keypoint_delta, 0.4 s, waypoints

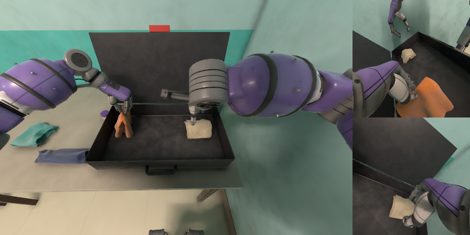R 67 318 289, 0 100 0, 24 0 97, 48, tips 15 15 124, 21 78 125, 4 78 125, -13 79 122. L -227 371 366, -8 100 0, -100 -8 -3, 2, tips 16 -31 124, 21 -47 125, 8 -48 126, -12 -47 122. Base. Head 0 49. Camera 519, 0 75 66, 100 0 0

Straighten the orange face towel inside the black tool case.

R500500500499500496501500505t500500500i500500500m500500500r500500500 L656567500469493502459497501t502470488i498516492m497509495r500500500 B500500500
